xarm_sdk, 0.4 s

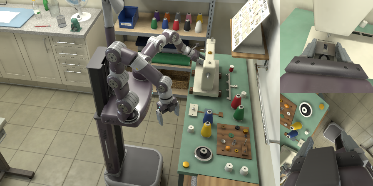R 298 -247 332, 13 -3 -99, -70 -71 -7, 94. L 477 638 86, 88 0 -47, 0 -100 0, 62. Base. Camera 405 -1246 1418, -18 72 -67, 98 21 -4
right.set_servo_cartesian([297.8, -246.8, 331.8, -175.9, -6.8, -44.8])
right.set_gripper_position(850)
left.set_servo_cartesian([477.1, 637.9, 86.0, -180.0, -62.1, 0.0])
left.set_gripper_position(558)
base.move(0.0, 0.0, 0.0)

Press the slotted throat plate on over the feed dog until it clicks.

right.set_servo_cartesian([298.1, -246.8, 331.7, -175.9, -6.8, -44.8])
left.set_servo_cartesian([492.8, 638.0, 80.4, -180.1, -62.0, 0.2])
left.set_gripper_position(468)
base.move(0.0, 0.1, 0.0)
